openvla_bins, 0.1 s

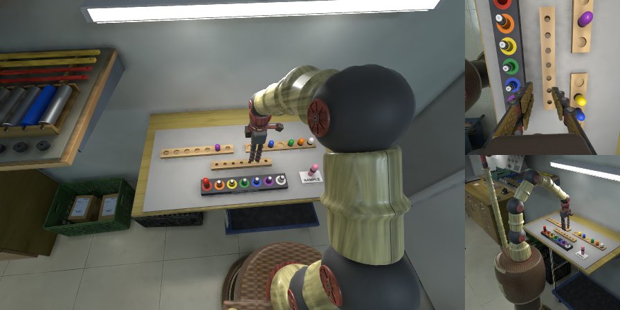R 93 -8 875, -1 56 83, -9 -82 56, 38. Camera 861, 0 -55 -83

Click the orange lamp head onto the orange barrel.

144 123 135 128 128 128 74
